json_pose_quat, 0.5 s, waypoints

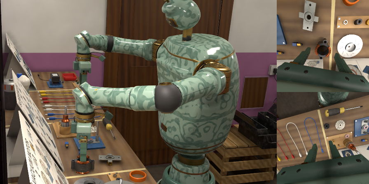R 462 -258 174, 0 0 -100, 1 100 0, 39. L 555 206 72, 0 1 -100, 25 97 1, 80. Base. Camera 828 1399 682, -34 -89 -30, -94 34 7
{"right": {"position": [0.462, -0.258, 0.174], "rotation": [0.000, 0.005, 1.000, 0.000], "gripper": 0.039}, "left": {"position": [0.555, 0.206, 0.072], "rotation": [0.001, -0.125, -0.992, -0.003], "gripper": 0.080}, "base": [0.000, 0.000, 0.000]}

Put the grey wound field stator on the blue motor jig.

{"left": {"position": [0.556, 0.205, 0.028]}}
